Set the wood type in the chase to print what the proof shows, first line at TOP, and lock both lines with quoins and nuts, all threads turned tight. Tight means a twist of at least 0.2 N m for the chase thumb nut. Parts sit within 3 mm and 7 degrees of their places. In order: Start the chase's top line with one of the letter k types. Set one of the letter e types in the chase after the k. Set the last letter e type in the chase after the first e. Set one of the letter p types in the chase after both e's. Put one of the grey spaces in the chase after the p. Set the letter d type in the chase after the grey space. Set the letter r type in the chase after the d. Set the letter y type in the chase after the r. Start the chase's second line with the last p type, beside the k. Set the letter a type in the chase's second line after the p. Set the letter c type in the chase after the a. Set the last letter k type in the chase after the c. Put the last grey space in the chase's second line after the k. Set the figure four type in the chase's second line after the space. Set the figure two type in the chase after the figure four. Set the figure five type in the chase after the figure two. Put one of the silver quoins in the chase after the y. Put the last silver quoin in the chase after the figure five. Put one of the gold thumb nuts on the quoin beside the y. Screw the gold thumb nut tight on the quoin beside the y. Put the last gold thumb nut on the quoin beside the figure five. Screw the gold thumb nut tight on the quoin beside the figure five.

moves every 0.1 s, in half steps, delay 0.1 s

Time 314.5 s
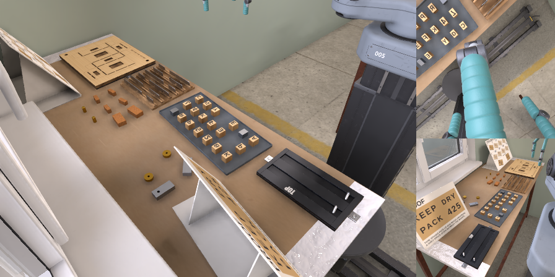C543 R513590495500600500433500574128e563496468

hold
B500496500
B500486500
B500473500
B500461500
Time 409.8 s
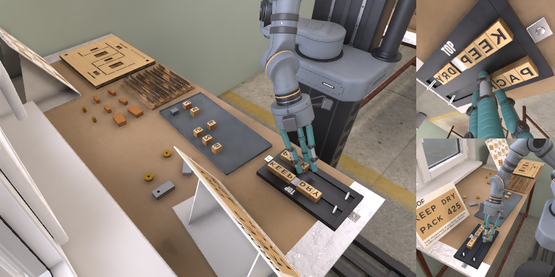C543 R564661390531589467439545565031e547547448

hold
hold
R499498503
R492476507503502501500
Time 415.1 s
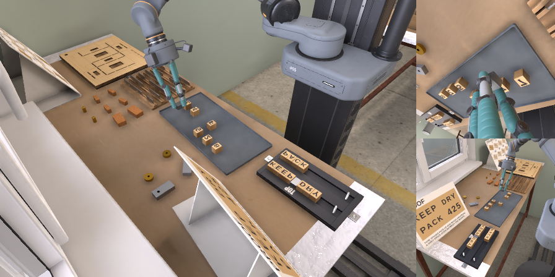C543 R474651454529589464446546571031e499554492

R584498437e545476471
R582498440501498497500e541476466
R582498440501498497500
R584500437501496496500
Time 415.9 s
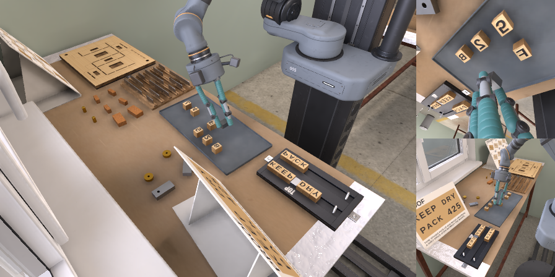C543 R511651426533589468446546570031e518543477

R582500438501498497500
R582498440501498497500
R584498439501498496500
R583498436501498497500
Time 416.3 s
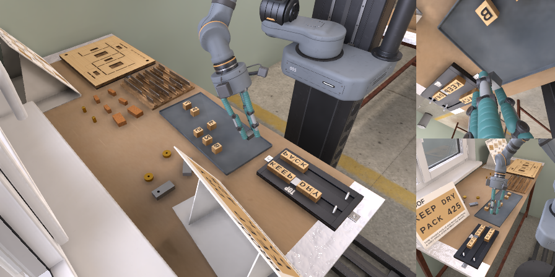C543 R529651413535589470446545571031e526540467

R582500438501498497500e540502458
R584500437501498497500e541506461
R584498437501498497500
R582500438501498497500
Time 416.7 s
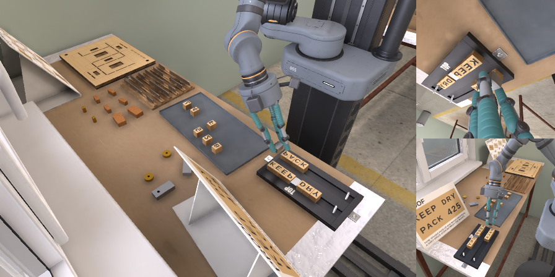C543 R548651399537589472445545571031e535541457

R580504439
R573510443499500498500
R557520458499500498500
R532534476
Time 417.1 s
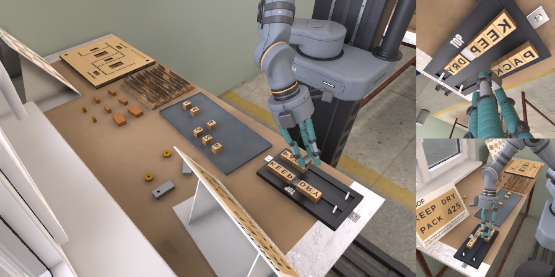C543 R565652386539588474446545571031e543542446

R511532490499500498500
R501516497
hold
hold
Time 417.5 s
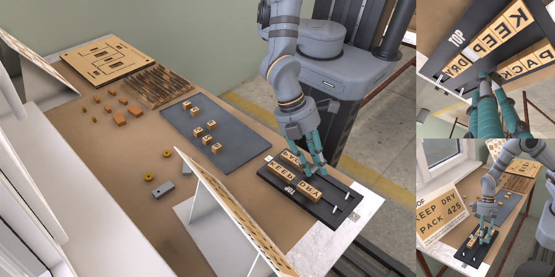C543 R568658384539588474446545571031e544547441

hold
hold
R498506501500498500500
R497510503500496500500
R497510503
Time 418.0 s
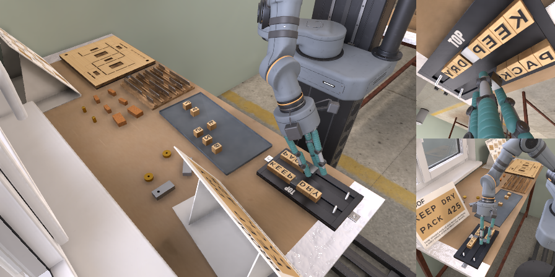C543 R568658384540588474445545570031e544547441

R496508501
R497504499498500501500
R497502499495500504500
R501504502490500512500
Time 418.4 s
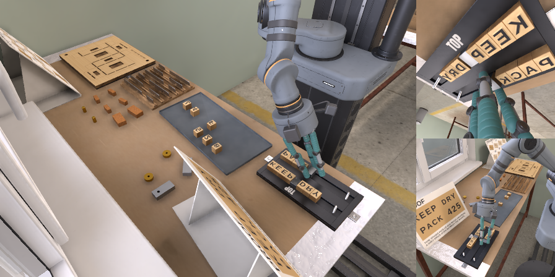C543 R567660384540588474445546570031e544548440

R501504504483500519500
R498504505488500513500
R496506506
R495508504
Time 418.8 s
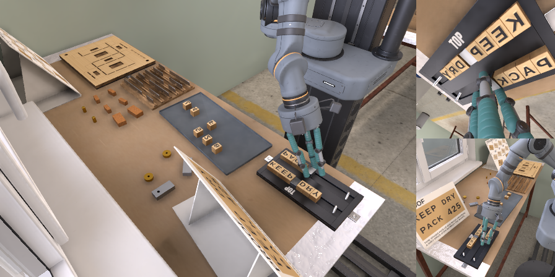C543 R567661386531589466440546566031e549548446

R496504501500500500510
R496504501501500502508
hold
R499504503
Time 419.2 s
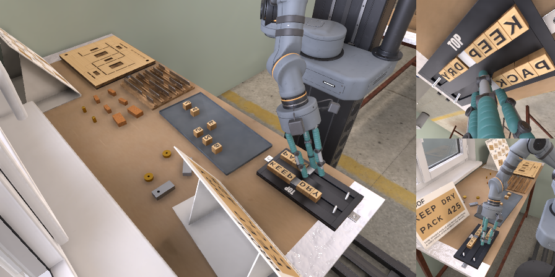C543 R567661386531589466440546566038e548548447

R497500503500500500500
R493478509
R483454517
R459458539500502500500
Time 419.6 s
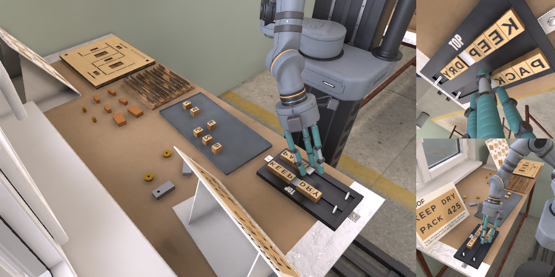C543 R565658387531589466440546566039e548546448

R435478560500502500503
R424492571
R424498571501502497500
R423502569
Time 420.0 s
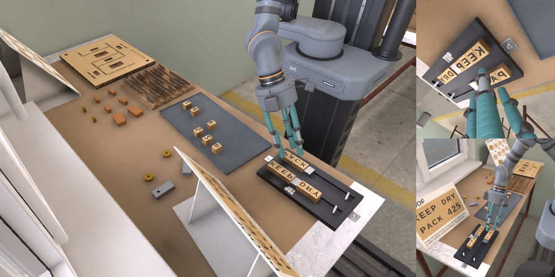C543 R549653402531588465442547566042e540540462

R423502569502502499500
R422500571
R422500571500502500500
R423502569500504500500
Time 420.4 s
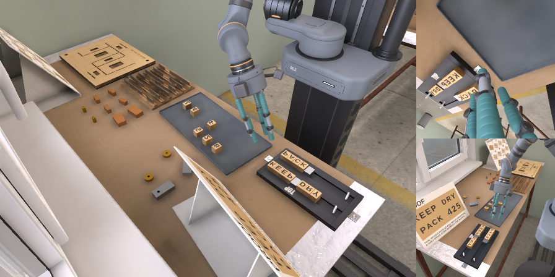C543 R534653416531588464442547567042e534540469

R423502569
R421502569503502501500
R421502569503502501500e465510543
R423500569502502499500e468516546
